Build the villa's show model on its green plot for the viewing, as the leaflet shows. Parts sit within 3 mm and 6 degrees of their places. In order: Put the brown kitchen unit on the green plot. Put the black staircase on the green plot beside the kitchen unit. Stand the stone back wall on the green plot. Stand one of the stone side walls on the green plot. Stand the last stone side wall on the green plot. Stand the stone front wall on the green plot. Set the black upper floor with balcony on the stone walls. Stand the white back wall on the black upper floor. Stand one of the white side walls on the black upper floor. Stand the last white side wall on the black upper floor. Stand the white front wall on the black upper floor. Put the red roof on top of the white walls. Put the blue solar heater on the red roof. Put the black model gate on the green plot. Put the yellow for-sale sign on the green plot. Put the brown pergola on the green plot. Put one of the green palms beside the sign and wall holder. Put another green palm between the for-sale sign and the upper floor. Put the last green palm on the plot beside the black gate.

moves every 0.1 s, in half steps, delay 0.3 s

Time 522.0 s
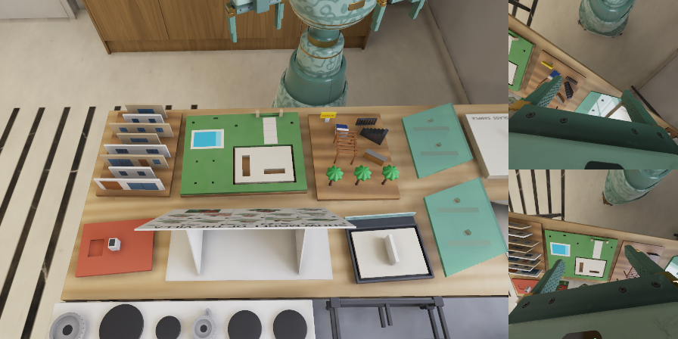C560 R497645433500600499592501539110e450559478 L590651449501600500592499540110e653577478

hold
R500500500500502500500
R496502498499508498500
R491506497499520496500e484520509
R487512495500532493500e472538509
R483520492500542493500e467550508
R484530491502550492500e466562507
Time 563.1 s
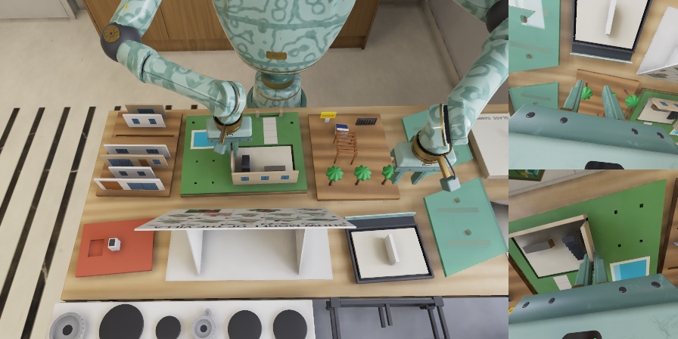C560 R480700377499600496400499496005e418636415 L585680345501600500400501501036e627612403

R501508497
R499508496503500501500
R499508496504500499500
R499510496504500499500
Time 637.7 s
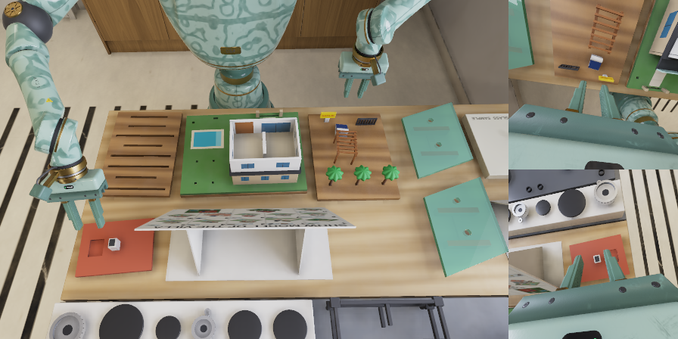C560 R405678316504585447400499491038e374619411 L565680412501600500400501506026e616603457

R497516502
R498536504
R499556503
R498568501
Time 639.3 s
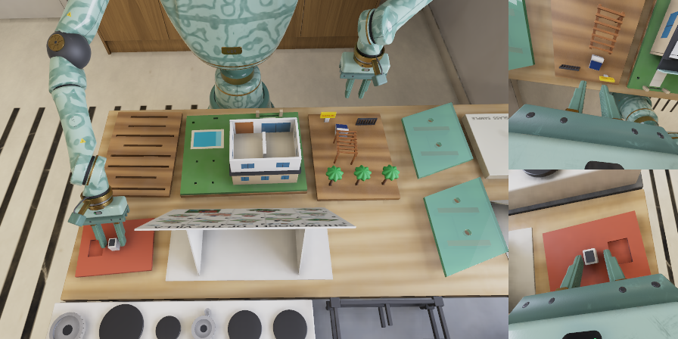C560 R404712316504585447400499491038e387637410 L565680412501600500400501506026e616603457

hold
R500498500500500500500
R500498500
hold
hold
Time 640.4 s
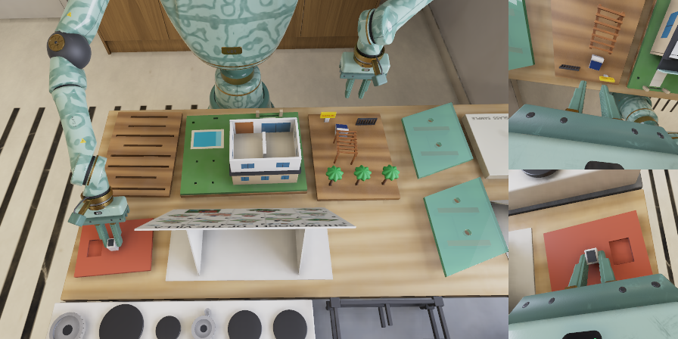C560 R404712316504585447400499491020e388637410 L565680412501600500400501506026e616603457

R498418547
R497424570
R496436585
R497446594
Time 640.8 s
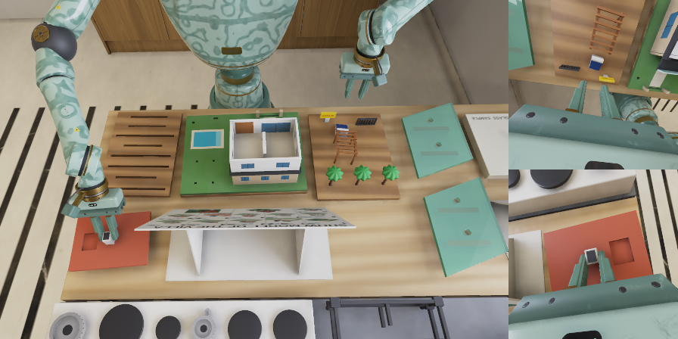C560 R404700320504585447400499491020e374629415 L565680412500600500400500506026e616603457

R499458600502502499500
R503464603
R511468601
R524468598500500500500e468474541
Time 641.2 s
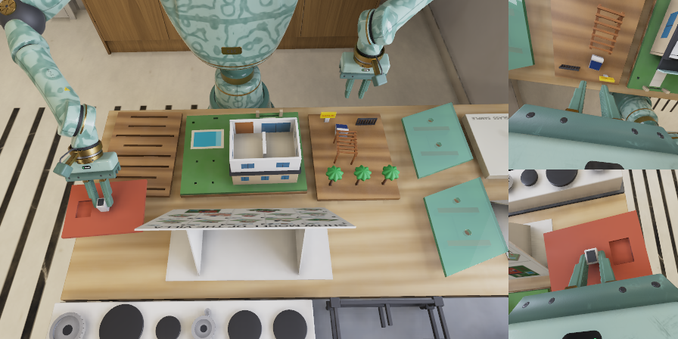C560 R403687339504584446400499492020e358622427 L565680412500600500400500506026e616603457

R542466590
R559466576
R577470559502502499500
R595472546e538470432
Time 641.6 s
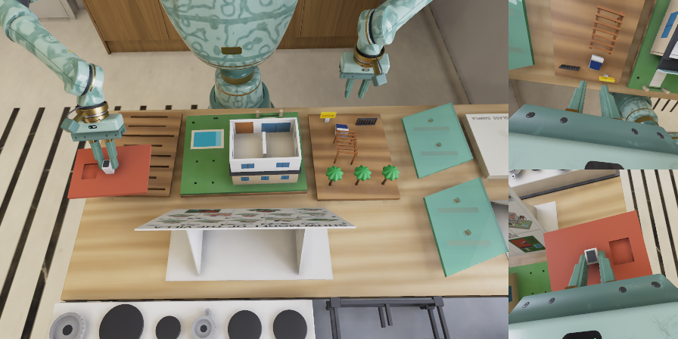C560 R407680361503584446400499493020e351617437 L565680412501600500400501506026e616603457

R604476528e560442403
R602478515e574446403
R603480509501500502500e587470411
R603478505e597486422
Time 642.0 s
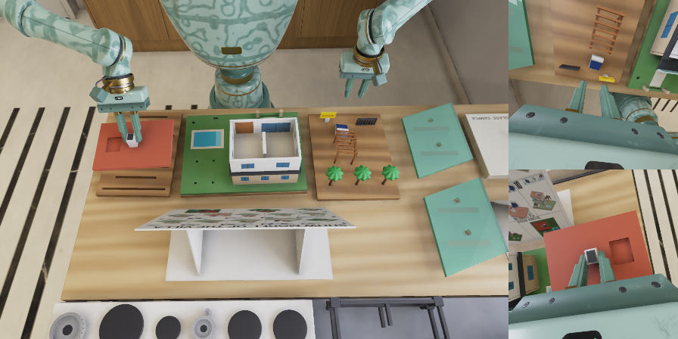C560 R422674372503584447400500494020e355615429 L565680412501600500400501506026e616603457

R605480505499500498500e602478430
R605480505e609462440
R605478505499500498500e616448450
R604480504500502500500e617454461
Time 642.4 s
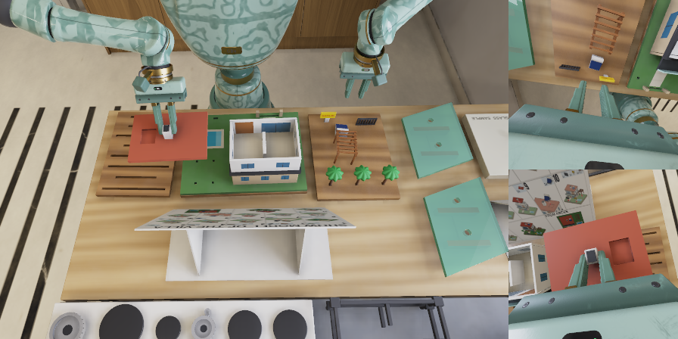C560 R448670374502585447400499495020e380605405 L565680412501600500400501506026e616603457

R603480505e616466474
R605482505e611468485
R604488506
R603496505499500498500
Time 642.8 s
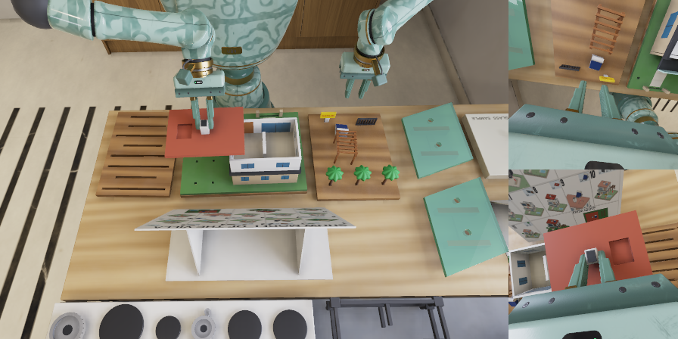C560 R471666375501585447400499497020e406596396 L565680412501600500400501506026e616603457

R589516507e590518504
R570530503e576512508
R538532503e546510507
R514526503
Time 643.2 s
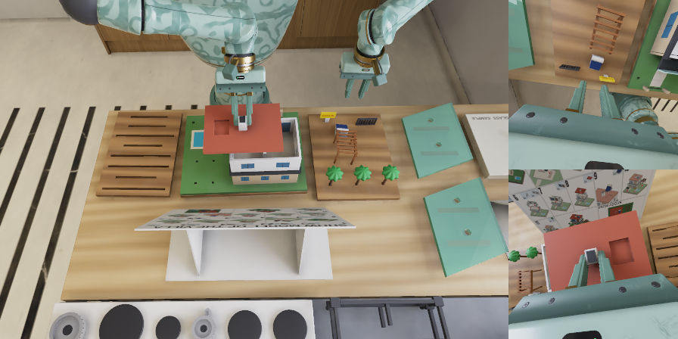C560 R494665376501584446400499497020e428596396 L565680412501600500400501506026e616603457

R501514502
hold
hold
R498498501
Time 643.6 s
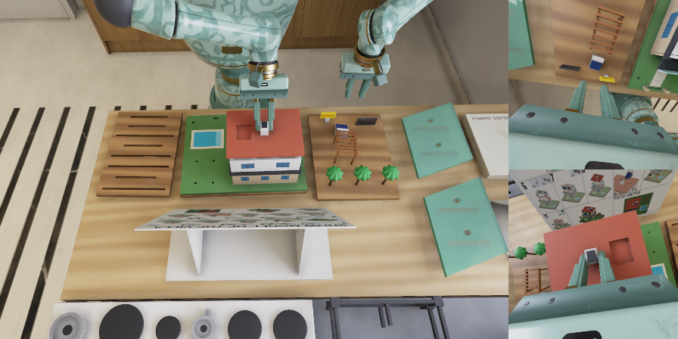C560 R502672376501584446400499497020e435598397 L565680412501600500400501506026e616602457

R498500501
R498504501
R499506503498502501500
R501508502
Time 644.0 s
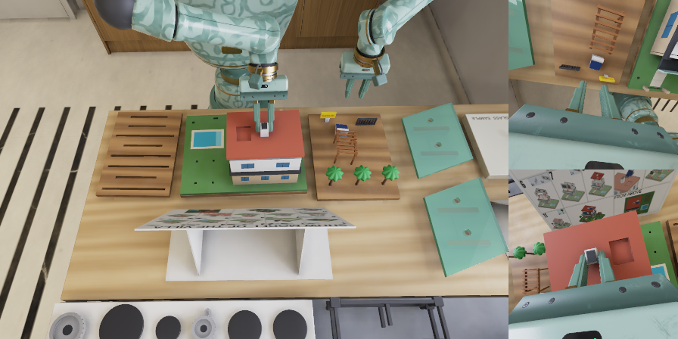C560 R502672376501584446400499497020e435598397 L565680412500600500400500506026e616602457

R500508500
R498508501
R498508501
R501504502
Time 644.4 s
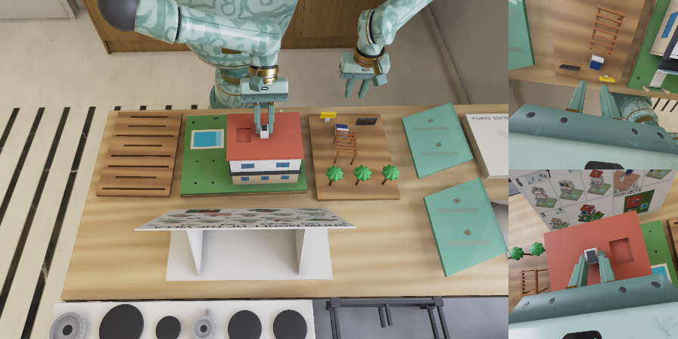C560 R502674376500584446400499498020e436599397 L565680412500600500400500506026e616602457

R499502503500500500500
hold
hold
R498498501
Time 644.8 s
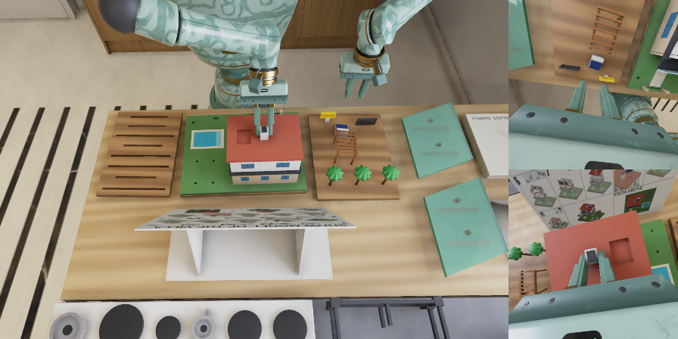C560 R502675376501584446400499498020e436601397 L565680412500600500400500506026e616602457

hold
hold
hold
R500500500500500500518 L497500495500500500522
R500498500 L495506489
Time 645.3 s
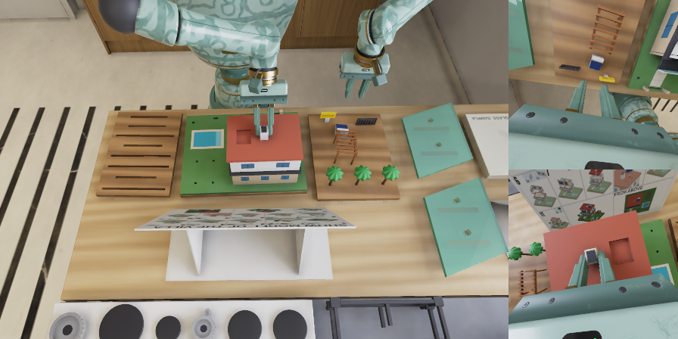C560 R502675376501584446400499498020e436600397 L565680412501600500400500506026e616602457

R501488502 L494528480500504500500
R501474502 L491552477500506500500
R498456501 L492566481500506500500e486522459
R493442500 L493568490500506500500e485528464
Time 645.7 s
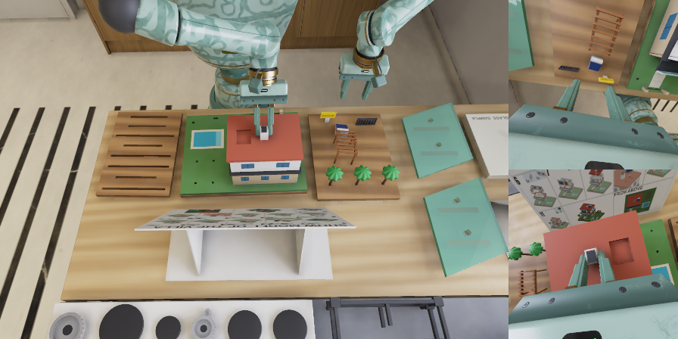C560 R502675376501584446400499498020e436601397 L564681411501600500400501506048e615602455

R474450501503502501500 L495552496500504500500e490518475
R448466499504508499500 L497532499
R418484498507520500500 L498514501
R396496496512532499500
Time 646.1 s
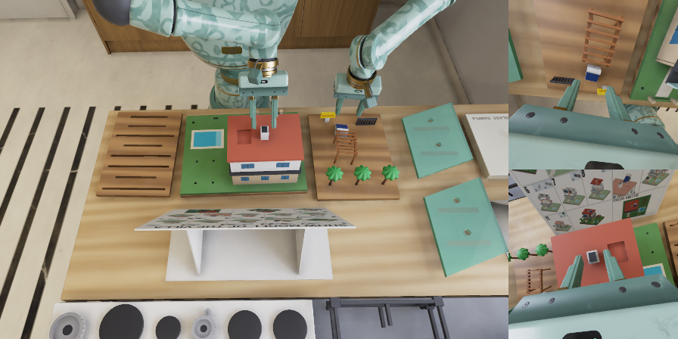C560 R501665376501584446400499498038e432593397 L563696406501600501401501511048e612606445

R390504498515540497500 L500498500
R388510499518546498500
R388514499518548498500
R386514500517548496500
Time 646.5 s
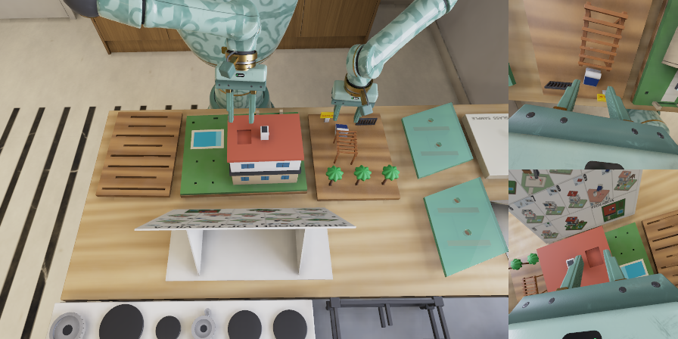C560 R485662376494587451401500512038e420591396 L563699406501600501401501511048e611607444

R387514502517548493500
R392514501516546491500
R392512501513546491500
R392512499512546489500
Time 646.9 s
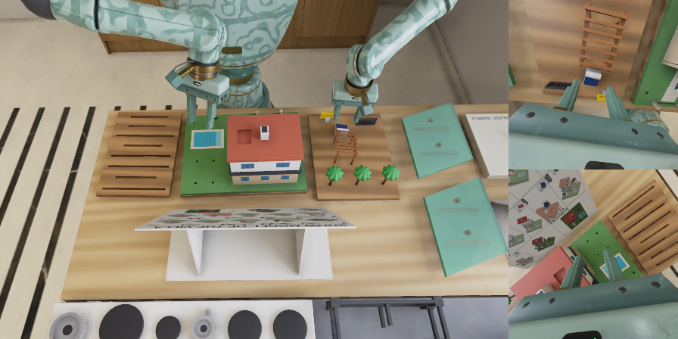C560 R460664375483593467411500546038e400593398 L563699406501600501401501511048e611607444

R393512500511546488500
R395512499511546488500
R394512498510548486500
R397512498507546485500
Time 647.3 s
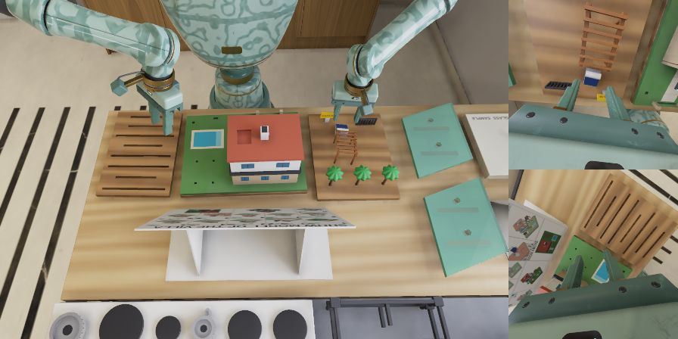C560 R436667375483597483433501574038e378597407 L563699406501600501401501511048e611607444

R397516498507544485500e440510565
R398518497504542485500
R410524496502532489500
R426528498501520494500
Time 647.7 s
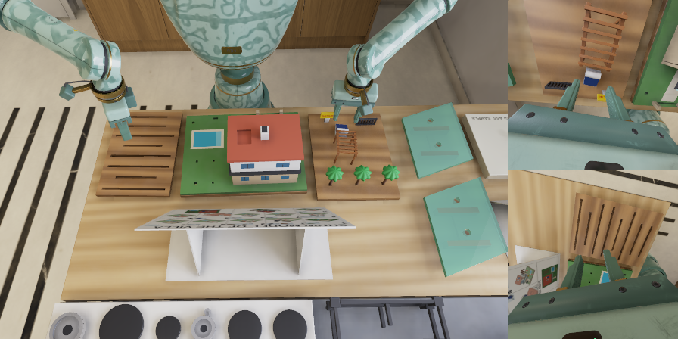C560 R409671375492600496467501594038e358602424 L563699406501600501401501511048e611607444

R453528498501510497500
R477522499
R493512500
hold
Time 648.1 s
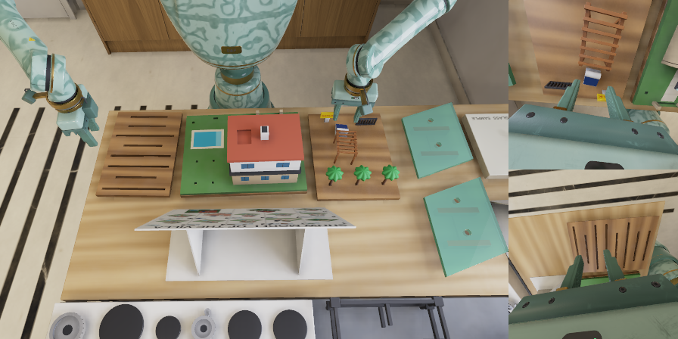C560 R391677374500600499488501599038e351605433 L563699406501600501401501511048e611607444

hold
hold
L501514502500502500500
L504530502
L504548502
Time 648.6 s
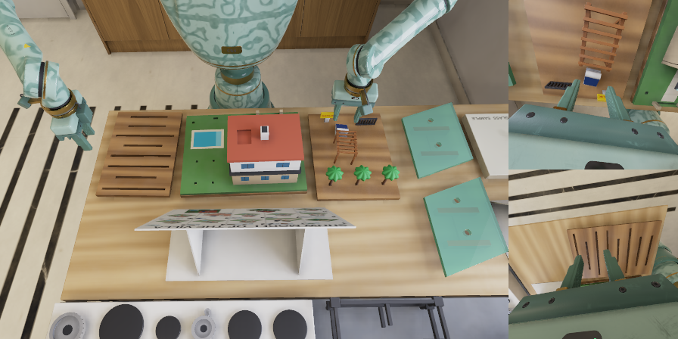C560 R389679374500600499488501599038e351606434 L563699406501600501401501511048e611607444

L501558502
L500550500
L500534500
L498520501
